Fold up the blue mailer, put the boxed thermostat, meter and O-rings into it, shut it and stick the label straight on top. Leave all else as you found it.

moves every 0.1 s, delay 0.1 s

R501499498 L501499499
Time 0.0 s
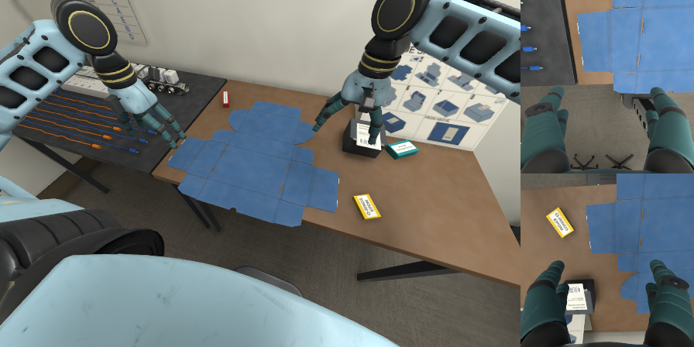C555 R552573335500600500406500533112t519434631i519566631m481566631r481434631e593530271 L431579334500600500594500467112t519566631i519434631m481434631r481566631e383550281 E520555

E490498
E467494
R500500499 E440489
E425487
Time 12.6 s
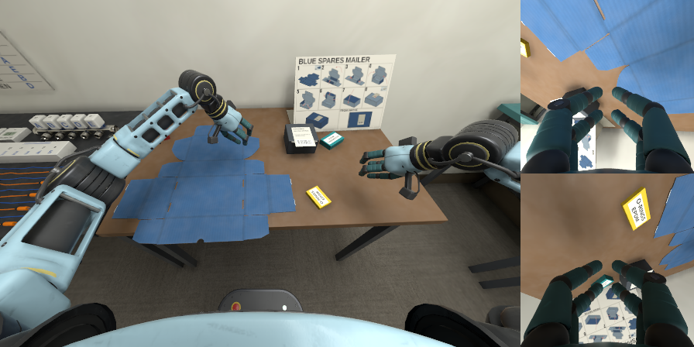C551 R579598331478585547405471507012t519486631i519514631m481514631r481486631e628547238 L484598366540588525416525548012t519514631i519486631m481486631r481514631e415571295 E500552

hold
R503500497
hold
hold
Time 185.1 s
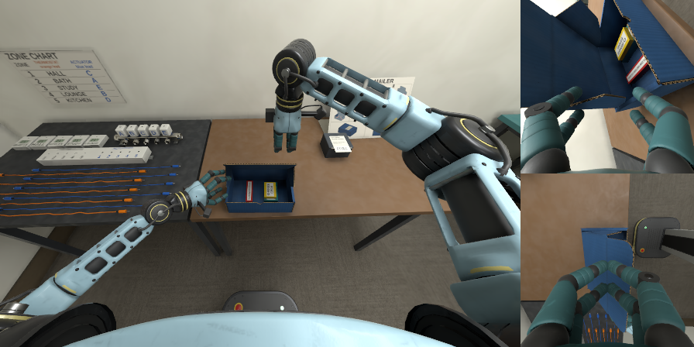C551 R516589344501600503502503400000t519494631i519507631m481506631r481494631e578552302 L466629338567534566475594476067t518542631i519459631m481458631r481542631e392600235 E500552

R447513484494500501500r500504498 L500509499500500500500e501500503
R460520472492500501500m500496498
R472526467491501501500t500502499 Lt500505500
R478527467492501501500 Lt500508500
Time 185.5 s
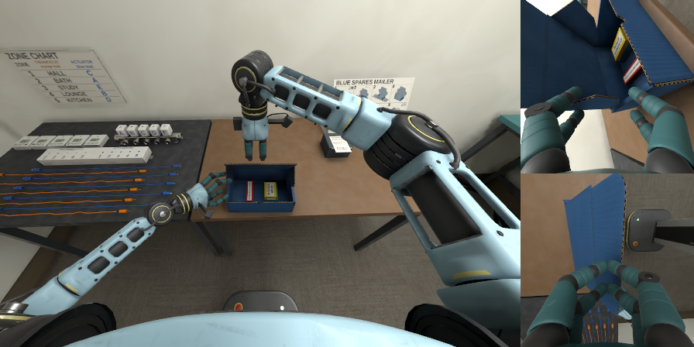C551 R497593339502600496502496400000t519494631i519507631m481506631r481494631e562552305 L466632338568534566476594476062t519536631i519458631m481458631r481542631e393600236 E500552

R481526469492500501500i500497498 Lt500509500
R483525470493500501500 Lt500510500
R487523472t500502499 Lt500512500
R492522475499500501500r500504498 L501501500500500500500t500513500
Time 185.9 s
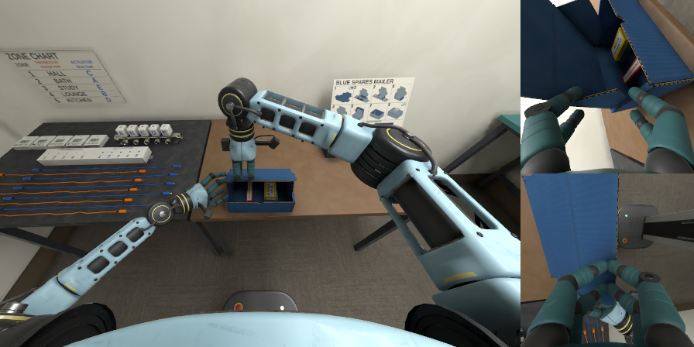C551 R488603327501599486502486401000t519494631i519507630m481506631r481494631e558558305 L466632338568534565476594476062t519536631i519459631m481458631r481542631e393600236 E500552

R496521477504500501500 Lt500514500i500499500
R499521479508500501500 L501502500t500515499
R500520481510500500500m500499499 Lt500515499i500497500
R500520483510500500500t500506497i500491496m500492496r500512494 Lt500516499i500496500
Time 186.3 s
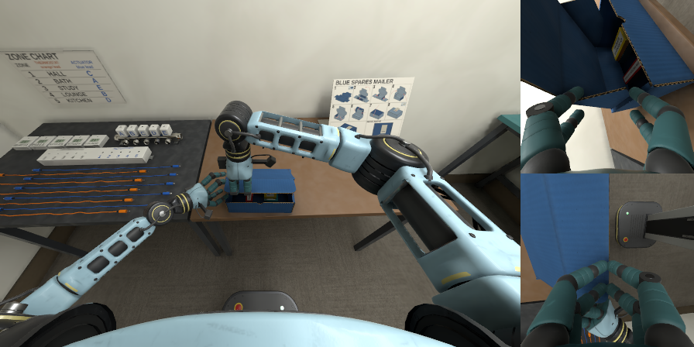C551 R486610319500600492502492400000t519494630i519507630m481505630r481492631e559563304 L466632338568534565475594477060t518537631i519461631m481458631r481542631e393600236 E500552

R500520484509500500500t500516492i500477487m500478487r500526485 Lt501517499i500494500
R501521486509500500500t500523485i500466475m500467475r500536473 Lt501518499i500493500
R501521492510500500500t500523485i500466475m500466474r500535474 Lt501519498i500492500
R501521497510500500500 L500503499501500499500t500519498
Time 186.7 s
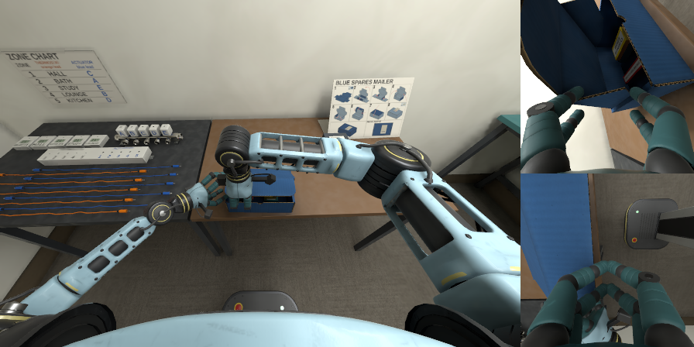C551 R486616315500600502502502400000t519496630i519506630m481505630r481495630e562565304 L466632339568534565476594476061t519538631i519461631m481458631r481542631e393600236 E500552

R501517501507500499500 L499504497505500494500t500520498i500492499
R501513502505500499500m500465474r500535474 L496505494510500489500t500521498i500491499
R501509504504500500500 L494505493514500485500t500522498i500491499
R501507504504500500500i500466475 L492505492517499483500t501523497i500493499
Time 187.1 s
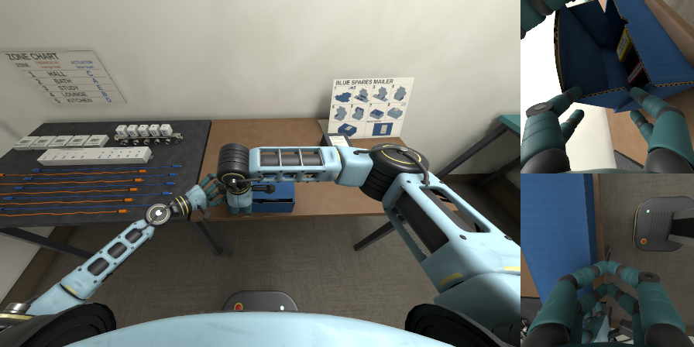C551 R486623314500599513502513401000t519496629i519506630m481505630r481495630e563567304 L465631338570524567483597483065t518538631i519457631m481458631r481542631e395602234 E500552

R501506505503500500500t500523486m500464474r500535474 L492506492518499482500
R501507506503500500500 L492506491517498483500t501524497
R501510509504501500500m500464473 L495506493512498488500i500502500
R501513513505501500500r500535473 Lt501523496i500505500
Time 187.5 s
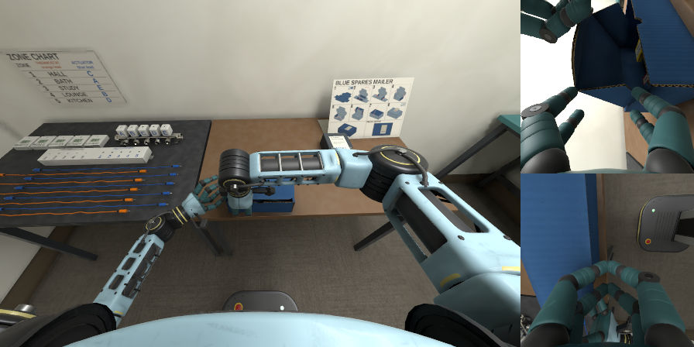C551 R486624315499599516502516401000t519497629i519506630m481505631r481496630e563568304 L463631336572499569501600500072t519540631i519453631m481458631r481542631e415614224 E500552

R501515515
R501516516
R501517516500500499500
R501518516498500500500 L501505499500500501500
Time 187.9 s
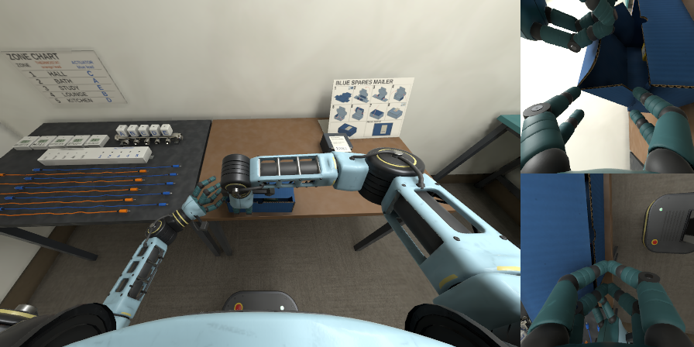C551 R486630320499598520502520402000t519497629i519506630m481505631r481496630e563569303 L462631335571490570507600506069t519542631i519457631m481458631r481542631e420616223 E500552

R501520513494500500500
R501521509491500500500
R501515505493500500500
R501508502496500500500
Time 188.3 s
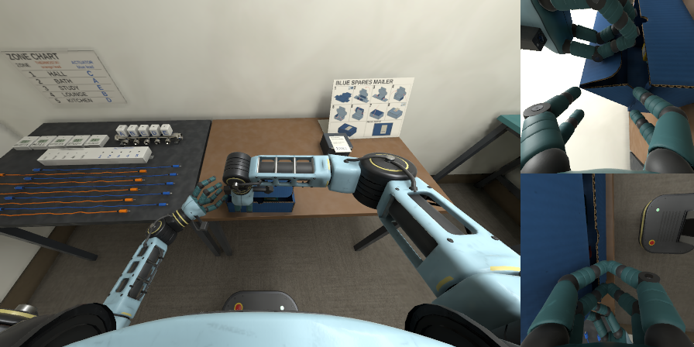C551 R486637323500599513502513401000t519497629i519506630m481505631r481496631e561572303 L462631335571490570507600507069t519542631i519457631m481458631r481542631e420616223 E500552

hold
hold
hold
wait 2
R501497480500500500500t500518488i500470479m500468477r500531477 Lt500521496
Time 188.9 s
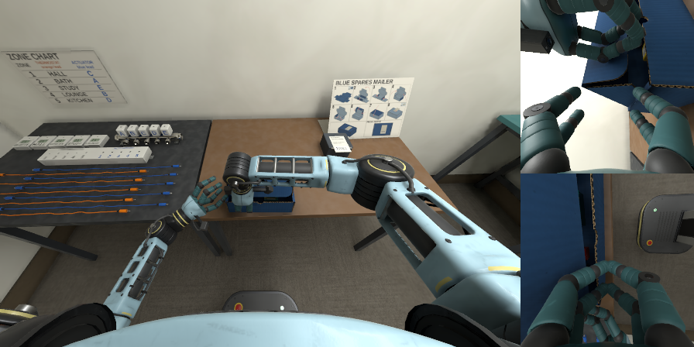C551 R486638324500599511502511401000t519497630i519506630m481505631r481496631e561573303 L462631335571490570508599507069t519542631i519457631m481458631r481542631e420616223 E500552

R501492460502500500500t500499498i500491494m500490493r500509493
R502481450504500500500t500482501i500518501m500519500r500480500
R502469454505500500500t500471502i500529502m500530501r500470501 L501505499
R501455469506500500500t500471501i500528502r500473501 Lt500522496
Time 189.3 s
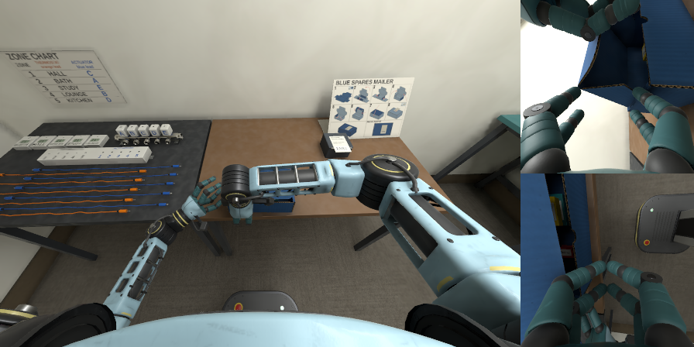C551 R487634311500599515502515401010t519486630i519512630m481512630r481488630e562573302 L462631335571490570508599506068t519542631i519457631m481458631r481542631e420616223 E500552

R501445483507500500500t500483500m500517500
R501439493508500500500t500495500
R501438500509500500500
R501444514509500499500
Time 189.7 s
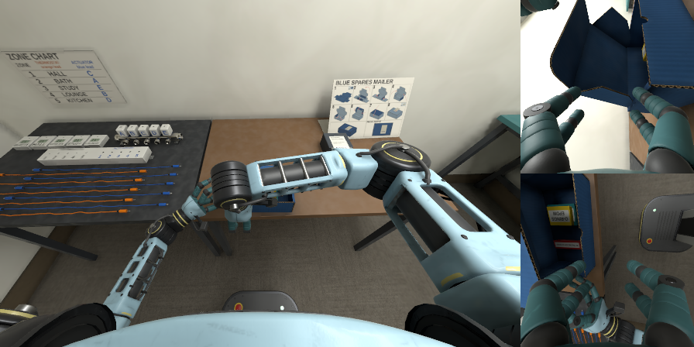C551 R487618305499597523502523403054t519464631i519534631m481534631r481466631e563566304 L462631335571490569508599506068t518542631i519457631m481458631r481542631e420616223 E500552

R501454530510500499500r500499500
R501471546509500499500
R501485556509500500500
R501495561508500500500 Lt501522496
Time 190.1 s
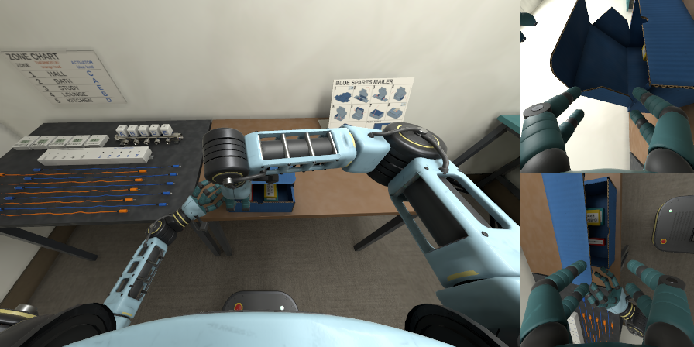C551 R486601317500594534502534406054t519465631i519535631m481535631r481465631e562557305 L462631335571490570508599506069t518542631i519457631m481458631r481542631e420616223 E500552

R502498559508500500500
R502500541506500500500
hold
R501499506 Lt500523496
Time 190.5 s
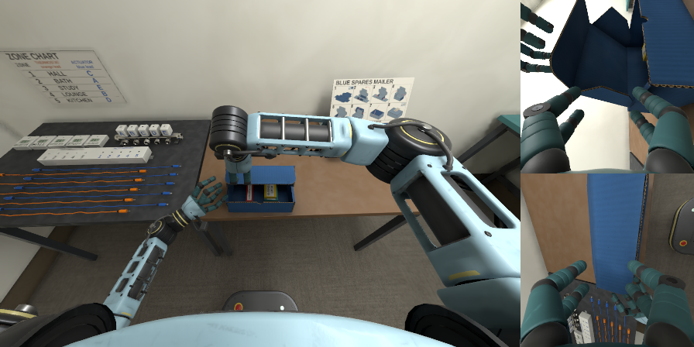C551 R486600334500591541502541409054t519465631i519535631m481535631r481465631e562555305 L462631335571490570508599506068t519542631i519457631m481458631r481542631e420616223 E500552

hold
hold
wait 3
R502500500
Lt500523496
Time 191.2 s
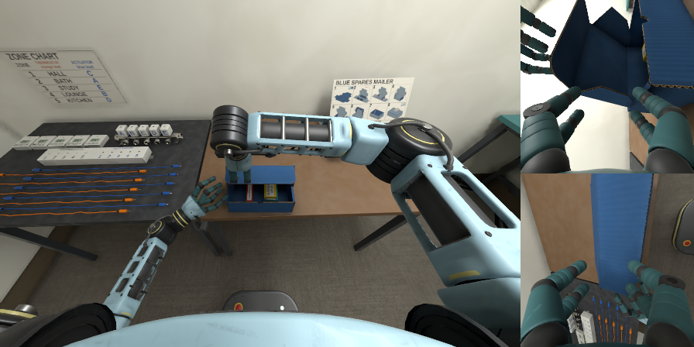C551 R486600335500591542502542409054t519465631i519535631m481535631r481465631e562555305 L462631335571490570508599506068t519542631i519457631m481458631r481542631e420616223 E500552

hold
hold
R501496506
R501493511500499500500
R501501509
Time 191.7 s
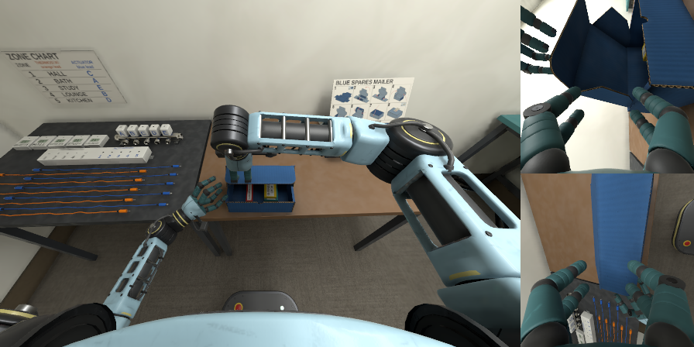C551 R486599336500591542502542409054t519465631i519535631m481535631r481465631e563554305 L462631335571490570508599506069t519542631i519457631m481458631r481542631e420616223 E500552

R501514502 Lt500524496
R501524497
R501527495
R501529496498500501500
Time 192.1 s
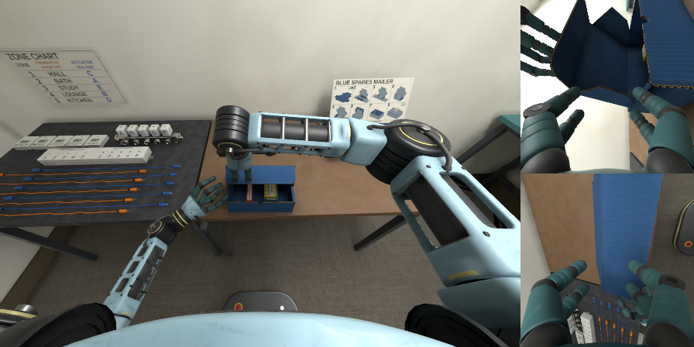C551 R486601338500591542503542409054t519465631i519535631m481535631r481465631e563556305 L462631335571490570508599506069t519542631i519457631m481458631r481542631e420616223 E500552

R501530498496500501500
R501531501494500500500
R501530505492500500500
R501528508488500500500
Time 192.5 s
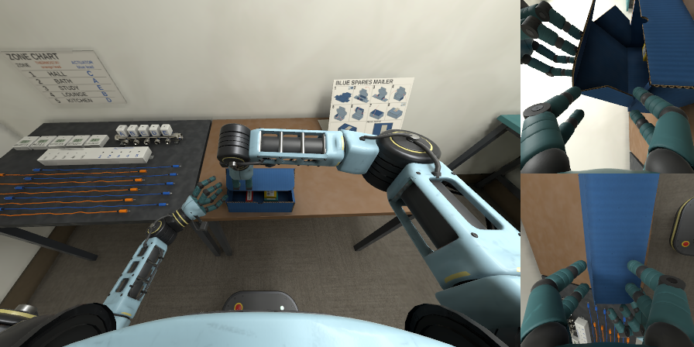C551 R486613337499592539502539408054t519465631i519535631m481535631r481465631e562561305 L462631335571490570508599506069t518542631i519457631m481458631r481542631e420616223 E500552

R501525511485500500500
R501522513482500500500
R501520512482500500500 Lt500523495
R502523503492500500500
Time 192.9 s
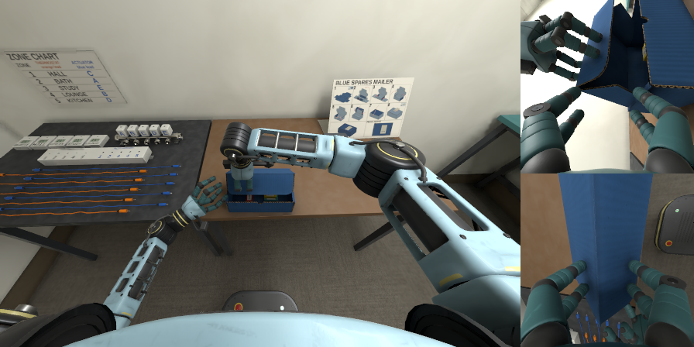C551 R486622340500598522503522402056t519465631i519537631m481537631r481464631e559565305 L462631335571490570508599507069t518542631i519457631m481458631r481542631e420616223 E500552

R502527494504500501500t500501500r500502500
R502531488512500501500t500506499i500489499m500489499r500509499
R502531486512500501500i500488499m500488499r500509499
R501521487501500500500 Lt501522496
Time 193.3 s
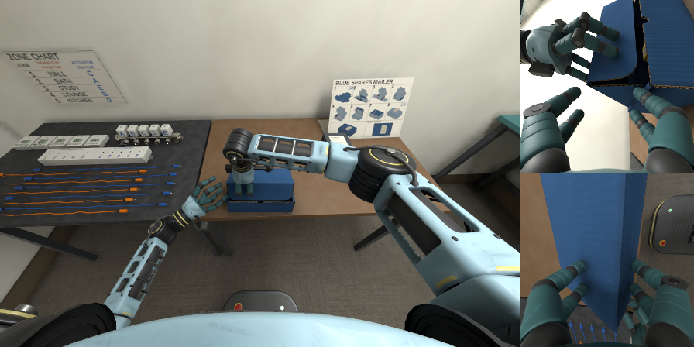C551 R486630339500598520502520402058t519465631i519539631m481539631r481465631e559569304 L462631335571490570508599507069t518542631i519457631m481458631r481542631e420616223 E500552

R501513487488500500500t500506500i500492500m500492500r500509500
R500505489480500500500
R501496489479500500500t500508499i500494499m500494499r500511499
R501501488484500500500t500503500i500495499m500495499r500507499
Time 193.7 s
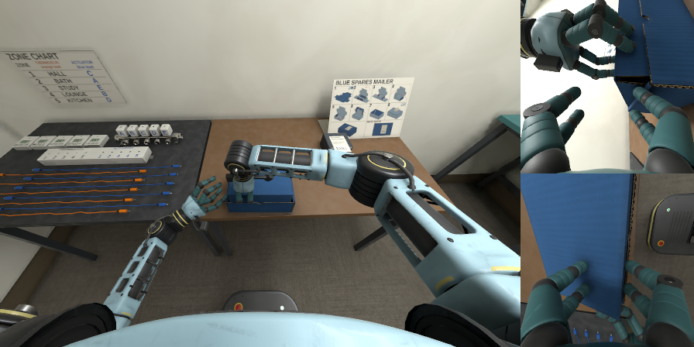C551 R487635334500599514502514401046t519468631i519530631m481530631r481468631e559571303 L462631335571490570508599506069t519542631i519457631m481458631r481542631e420616223 E500552

R501510488t500499500i500499500m500499500r500503500
R501516491i500502500m500503500r500499500
R501518495t500497501i500504501m500504501
R501514498t500495501i500507501m500507501r500495501
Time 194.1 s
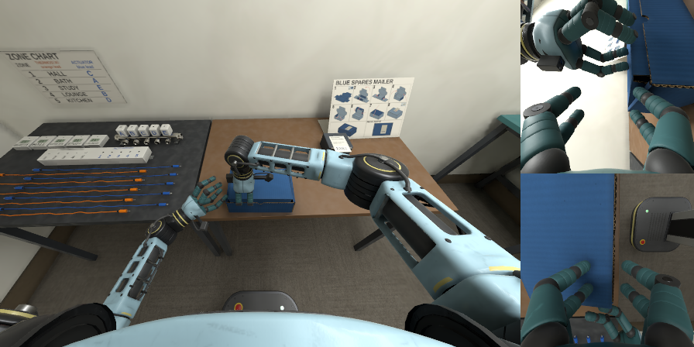C551 R487637330500600501502501400041t519470630i519527630m481527630r481470631e557573302 L462631335571490570508599506069t519542631i519457631m481458631r481542631e420616223 E500552

Rt500495501i500507501m500506501r500494501 Lt500522497
Rt500495500r500495500
Rt500496500
Ri500501500r500497500
